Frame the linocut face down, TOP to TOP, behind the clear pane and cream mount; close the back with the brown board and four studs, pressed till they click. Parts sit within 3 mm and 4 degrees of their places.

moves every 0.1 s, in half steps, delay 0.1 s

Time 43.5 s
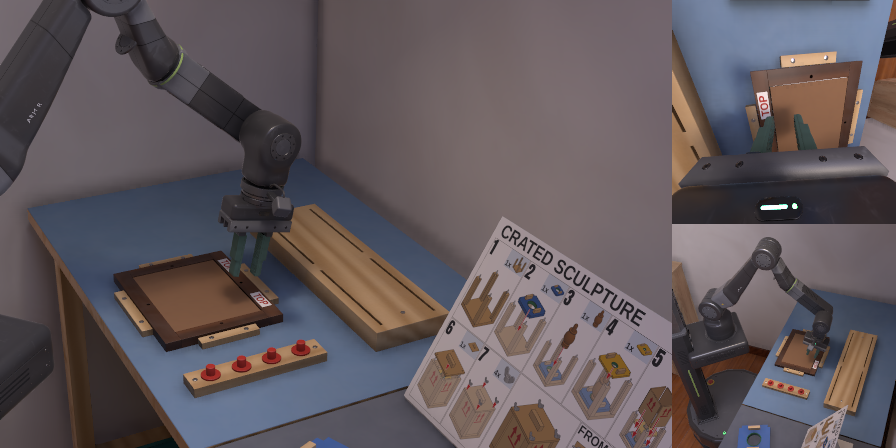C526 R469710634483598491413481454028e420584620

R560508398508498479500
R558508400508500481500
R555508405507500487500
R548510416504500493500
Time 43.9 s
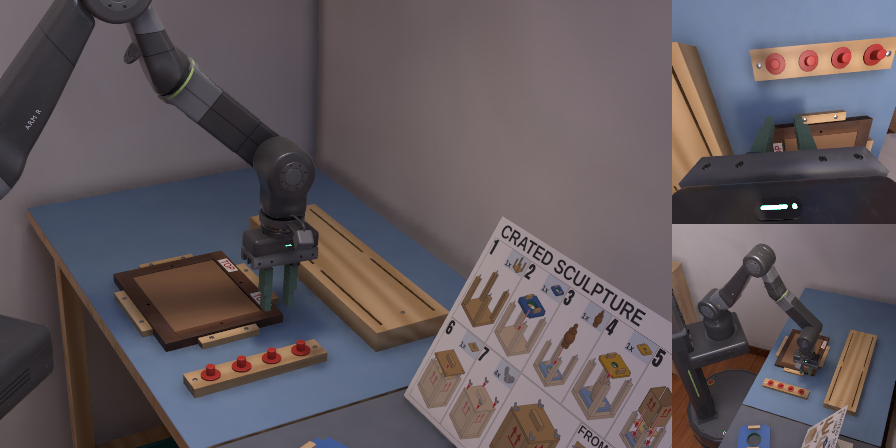C526 R483712612496600498412496453028e426583607

R533508440
R518504463498500498500
R508500481
hold
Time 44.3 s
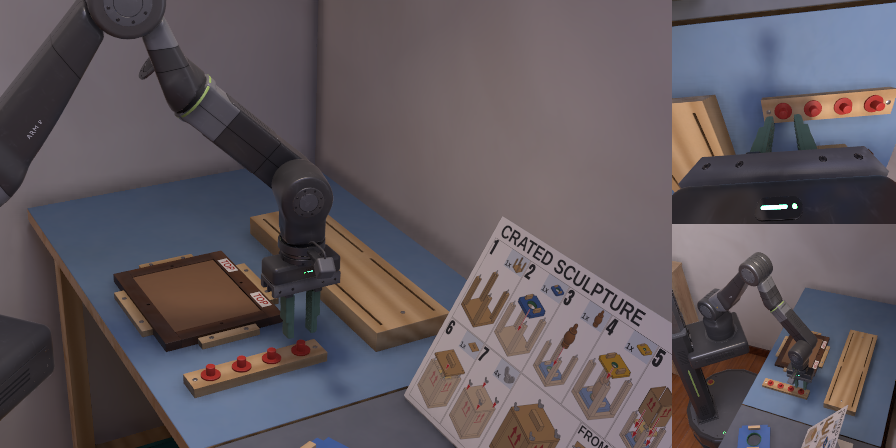C526 R491714598499600500412500453028e431585599

hold
hold
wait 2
R498500502
hold
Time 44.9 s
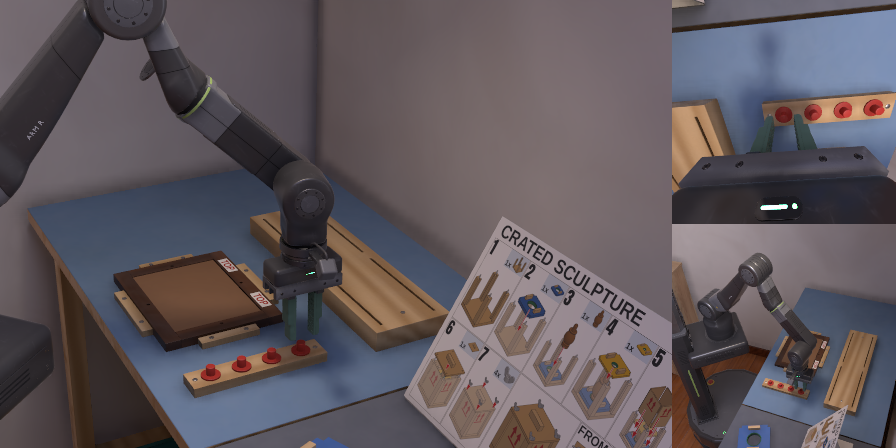C526 R492714597500600500412500453028e431585599

hold
hold
R498510502
R497524504
R497528504
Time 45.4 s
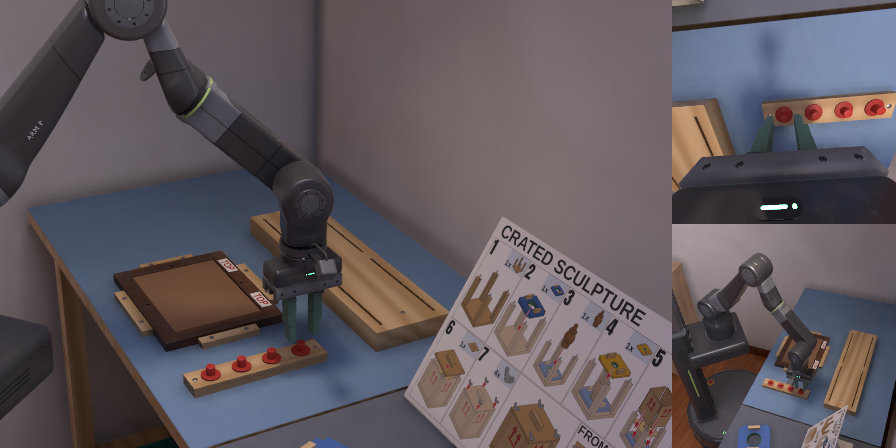C526 R491715597500600500412500453028e432586599

R497524504500500500472
R498514502
R498506500
R498502500
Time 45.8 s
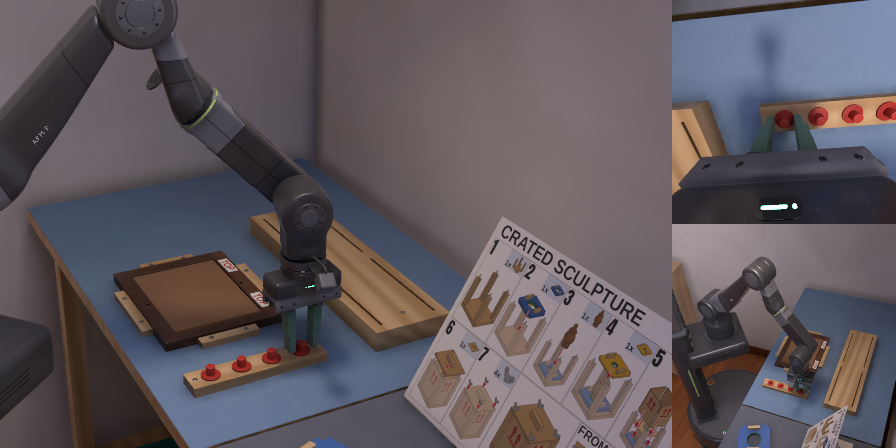C526 R491721598500600500412500453028e434589600

hold
hold
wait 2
R498484500
R496466501
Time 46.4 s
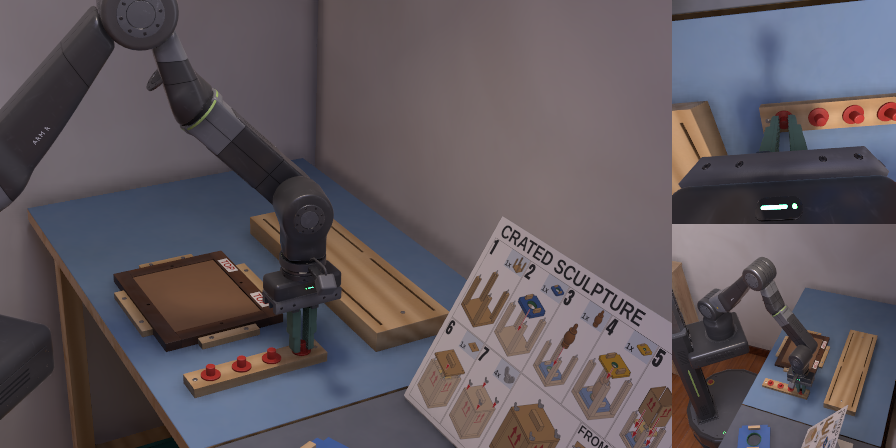C526 R491721598500600500412500453012e435589600

R487456514
R473456529
R450472555
R431490577
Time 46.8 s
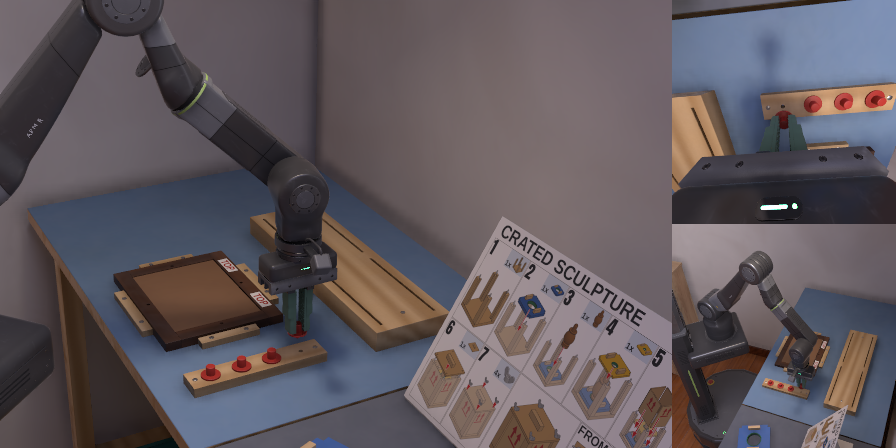C526 R489713601500600500412500453012e429583601

R422500590
R421500592
R419500591
R417500591
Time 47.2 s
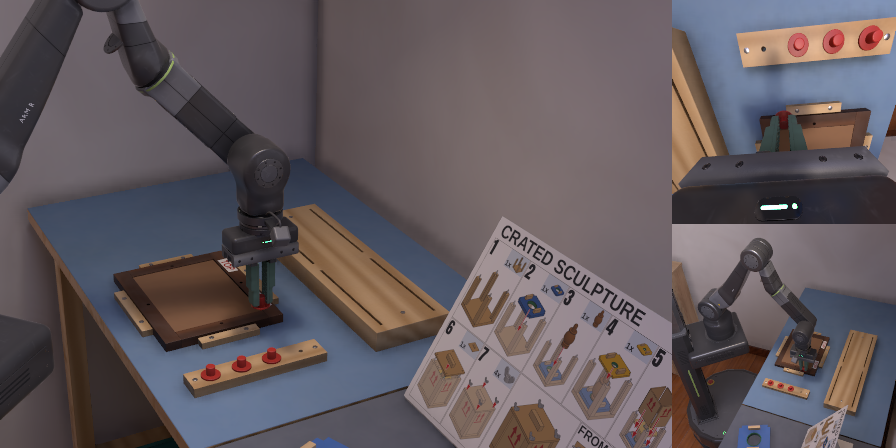C526 R473712620500600499412500453012e419579611

R419500591
R419500591
R419500591
R420502589
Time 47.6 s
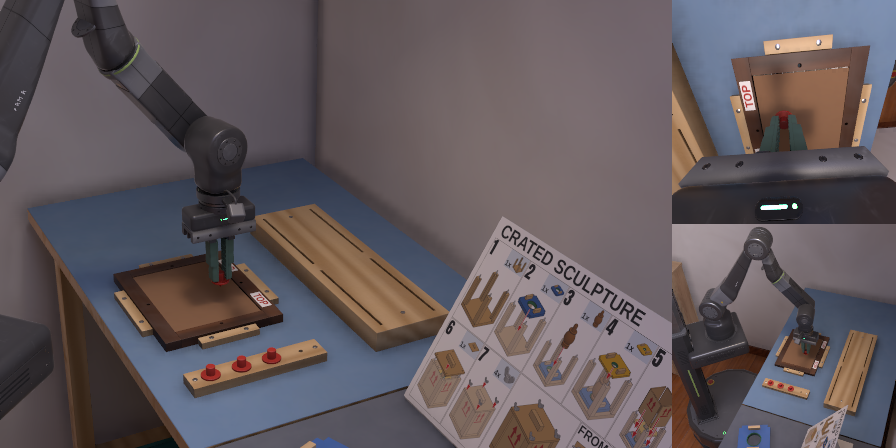C526 R455712640500600499412500453012e408576622

R425508582
R436514572
R454514554
R471512533
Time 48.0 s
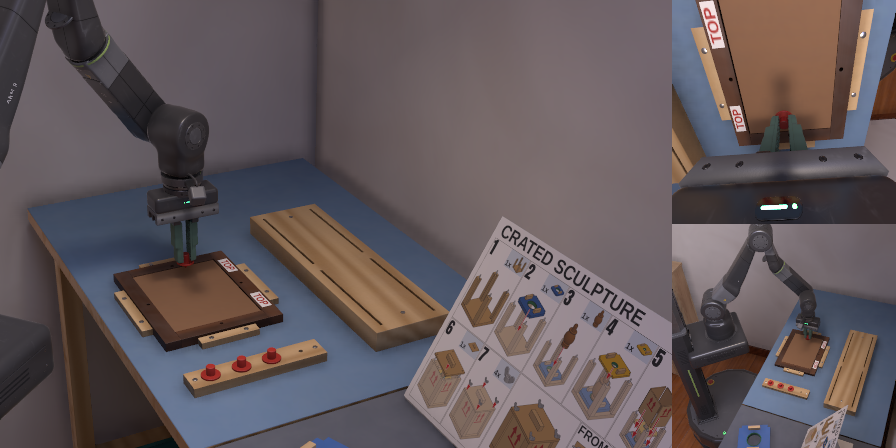C526 R439714658500600499412500453012e398577632

R485506513
hold
hold
R500500498
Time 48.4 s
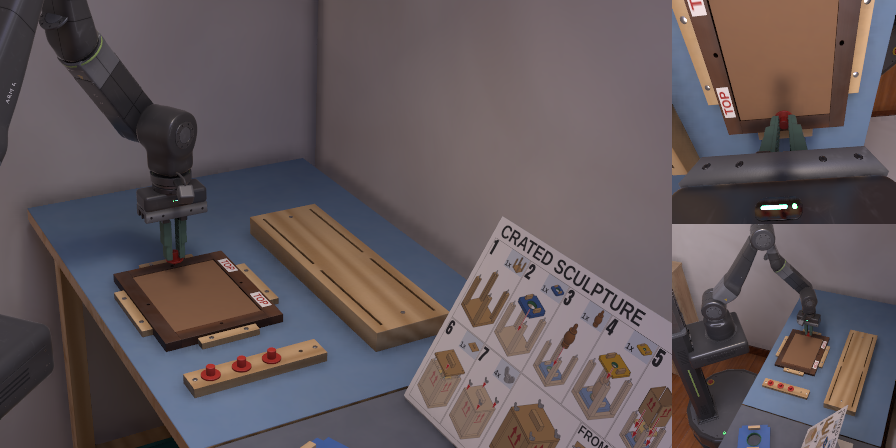C526 R435716663500600500412500453012e396578636

hold
R497500504
R491502512
R488504516
